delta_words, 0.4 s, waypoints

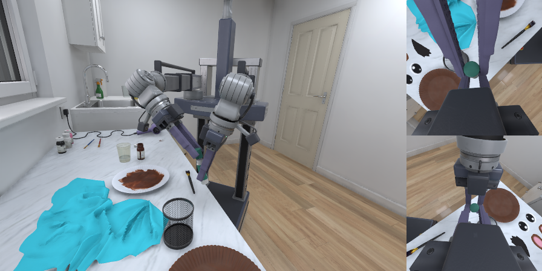R -12 186 452, 67 70 -26, -36 0 -93, 21. L 9 247 444, -27 96 10, 36 0 93, 19. Camera 1180, 1 30 95, 100 -4 0

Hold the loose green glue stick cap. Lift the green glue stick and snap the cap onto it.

R left 2 down 3 away 2 tipleft 1 close 21 L left 5 up 2 away 2 tipleft 1 close 19
